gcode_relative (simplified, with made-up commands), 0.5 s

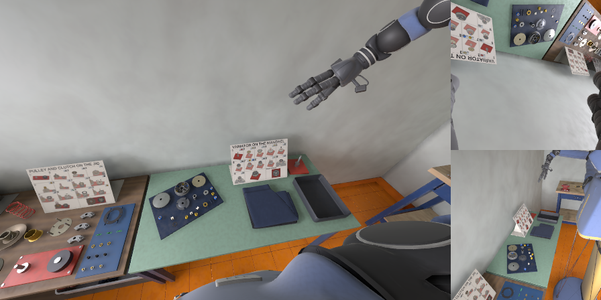R 563 -481 1470, 27 58 -77, -33 81 49, 152, tips 0 -92 177, 15 90 178, -15 90 178. Base. Camera 131 -35 1734, 69 -21 -69, -29 -96 -1

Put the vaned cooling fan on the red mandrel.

G91 G1 X17.6 Y27.8 Z-89.8 A4.7 B-0.8 C3.4 S152.3
